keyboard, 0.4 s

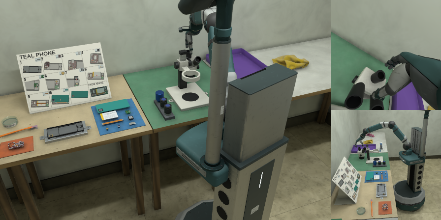R 122 761 1743, -1 100 -5, -12 5 99, 84, tips 15 -3 124, 21 96 126, 4 96 125. Base. Camera 947, -1 56 83, 100 2 0

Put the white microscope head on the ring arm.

> a1 f7 s4 q4 l2
